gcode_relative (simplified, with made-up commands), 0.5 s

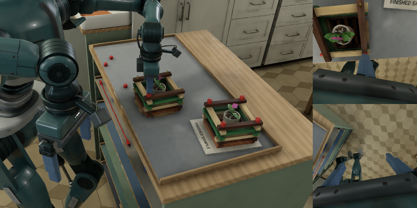R 366 -311 290, 0 0 -100, 0 -100 0, 110. L 367 174 129, 0 0 -100, 38 -93 0, 0. Base. Camera 651 -709 781, -22 76 -61, 95 31 5

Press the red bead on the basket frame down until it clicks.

T2 G91 G1 X0.5 Y-0.5 Z6.1 A-0.1 B-0.1 C0.0 S25.0
